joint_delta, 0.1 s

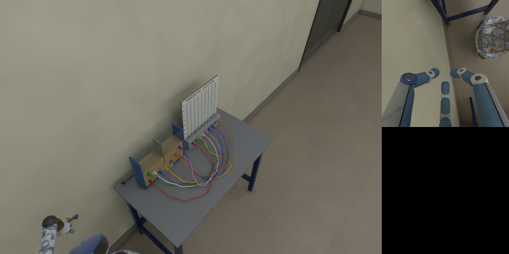R joints -84 56 -99 116 -127 -67 9, 464 77 207, 20 -18 -96, -73 63 -27, 25, tips 0 -22 147, 17 10 146, -17 10 147. Torso joints 567. Base. Camera -545 74 1768, 47 -50 -72, -75 -66 -3

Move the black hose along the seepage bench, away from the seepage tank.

R561507517512512541483499i500500500m500500500
